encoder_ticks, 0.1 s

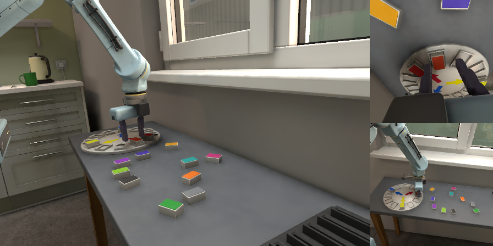R joints 17 49 -11 101 7 37 31, 541 -216 44, 0 0 -100, -98 -20 0, 44. Torso joints 515. Camera 299 -921 245, 48 85 -24, 86 -51 -7
2238,2608,1923,3195,2126,2467,2399,44,515

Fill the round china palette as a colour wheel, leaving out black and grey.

2248,2599,1914,3177,2109,2497,2385,44,515
